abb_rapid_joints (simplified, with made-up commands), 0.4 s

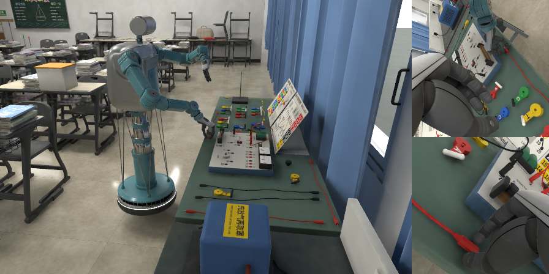R joints 47 40 -72 86 22 -52 64, 531 -237 15, 0 0 -100, 100 -5 0, 7, tips 15 31 125, 15 63 125, 6 43 74. L joints 68 46 -53 110 82 -71 -37, 489 144 303, 34 2 -94, -8 100 0, 18, tips 15 -30 124, 24 -64 125, 7 -63 125. Torso joints 378. Base. Camera 743 -1997 759, -12 91 -39, 99 13 0
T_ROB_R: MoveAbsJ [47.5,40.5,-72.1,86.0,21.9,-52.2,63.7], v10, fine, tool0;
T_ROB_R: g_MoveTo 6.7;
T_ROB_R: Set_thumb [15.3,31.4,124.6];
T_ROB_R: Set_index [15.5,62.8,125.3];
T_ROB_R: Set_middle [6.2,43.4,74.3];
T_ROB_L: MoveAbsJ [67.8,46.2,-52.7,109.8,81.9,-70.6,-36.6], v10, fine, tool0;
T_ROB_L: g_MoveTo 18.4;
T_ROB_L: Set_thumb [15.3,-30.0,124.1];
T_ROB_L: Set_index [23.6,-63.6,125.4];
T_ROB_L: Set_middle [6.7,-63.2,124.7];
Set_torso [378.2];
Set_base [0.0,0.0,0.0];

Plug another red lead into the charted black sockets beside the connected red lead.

T_ROB_R: MoveAbsJ [47.1,39.8,-72.3,84.1,21.7,-50.5,63.2], v20, fine, tool0;
T_ROB_R: g_MoveTo 0.2;
T_ROB_R: Set_thumb [15.4,40.1,124.0];
T_ROB_R: Set_index [16.0,54.9,125.4];
T_ROB_R: Set_middle [6.0,43.5,74.2];
T_ROB_L: MoveAbsJ [67.9,45.9,-52.7,109.4,81.9,-70.7,-36.8], v10, fine, tool0;
Set_base [0.1,-0.2,0.0];
